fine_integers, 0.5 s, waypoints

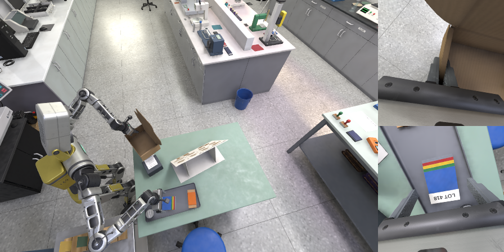R 280 -530 75, 21 -18 -96, -64 -76 0, 107. L 450 6 158, 47 -4 -88, -6 -100 2, 9. Base. Camera 291 -778 1241, 38 41 -83, 72 -69 -1
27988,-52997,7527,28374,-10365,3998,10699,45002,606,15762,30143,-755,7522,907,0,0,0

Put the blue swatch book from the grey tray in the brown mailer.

28408,-53313,5225,28370,-10356,4006,10699,44984,602,15800,30112,-744,7520,0,-4,0,-1
